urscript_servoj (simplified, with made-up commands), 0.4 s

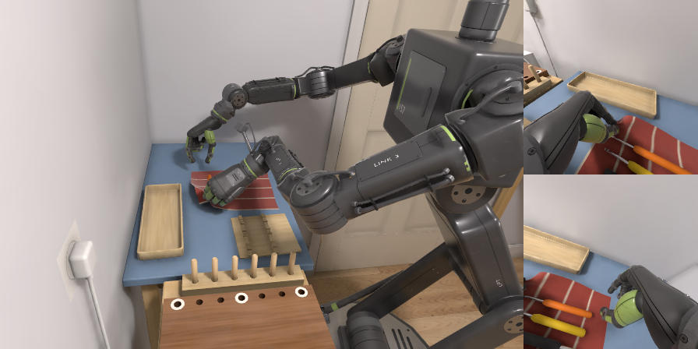R joints 48 48 -55 80 62 -48 28, 588 -267 56, -3 27 -96, 100 5 -1, 17, tips 15 24 124, 15 69 125, 7 43 74, -10 40 66, -21 39 60. L joints 54 -3 -88 74 3 -87 149, 540 -99 37, 49 -38 -79, -61 -79 0, 0, tips 15 -38 125, 16 -52 126, 6 -45 63, -10 -43 56, -22 -42 51. Torso joints 433. Base. Camera 423 676 565, -3 -86 -50, -100 -1 7
right: servoj([0.8371, 0.8336, -0.9601, 1.4003, 1.0787, -0.8325, 0.4812])
right: rq_move(210)
right: set_thumb([0.015, 0.024, 0.124])
right: set_index([0.015, 0.069, 0.125])
right: set_middle([0.007, 0.043, 0.074])
right: set_ring([-0.010, 0.040, 0.066])
right: set_little([-0.021, 0.039, 0.060])
left: servoj([0.9427, -0.0554, -1.5444, 1.2887, 0.0504, -1.5219, 2.5937])
left: rq_move(255)
left: set_thumb([0.015, -0.038, 0.125])
left: set_index([0.016, -0.052, 0.126])
left: set_middle([0.006, -0.045, 0.063])
left: set_ring([-0.010, -0.043, 0.056])
left: set_little([-0.022, -0.042, 0.051])
set_torso([0.433])
set_base([0.000, 0.000, 0.0000])

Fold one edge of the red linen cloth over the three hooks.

right: servoj([0.8333, 0.7827, -0.9980, 1.4898, 0.6957, -1.0015, 0.9160])
right: set_thumb([0.015, 0.025, 0.124])
right: set_middle([0.006, 0.044, 0.074])
right: set_little([-0.021, 0.039, 0.059])
left: servoj([0.9422, -0.0562, -1.5449, 1.2866, 0.0501, -1.5208, 2.5939])
left: set_thumb([0.016, -0.055, 0.120])
left: set_index([0.018, -0.039, 0.121])
left: set_middle([0.007, -0.045, 0.063])
left: set_ring([-0.011, -0.043, 0.056])
left: set_little([-0.021, -0.041, 0.052])
